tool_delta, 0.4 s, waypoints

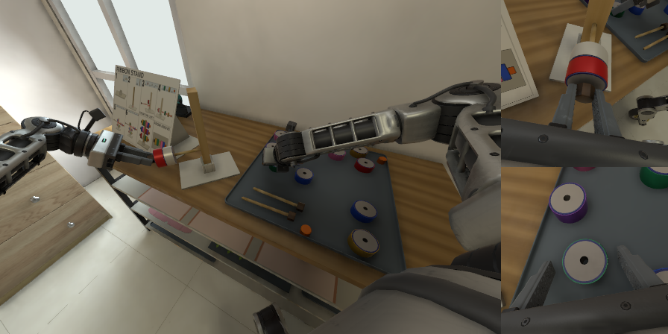R 97 383 452, 1 76 64, 100 0 -2, 84. L -310 318 393, 76 58 29, 35 -1 -93, 22. Base. Head -23 42. Camera 417, 0 67 74, 100 0 0

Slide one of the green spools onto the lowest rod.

R495500509500500500459 L528497540501500499478 B500500500
